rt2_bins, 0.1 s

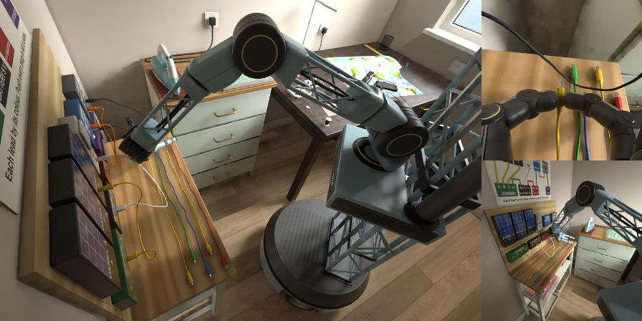R 920 173 787, 52 -55 -65, -66 -75 11, 4, tips 0 -17 158, 30 124 157, 0 11 161, -30 126 156. Base. Camera 335 702 1519, 18 -64 -75, -92 -37 10

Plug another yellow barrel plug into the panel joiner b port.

0 124 124 128 128 128 130 255 128 128 128 128 128 128 128 128 128 128 128 128 128 128 128
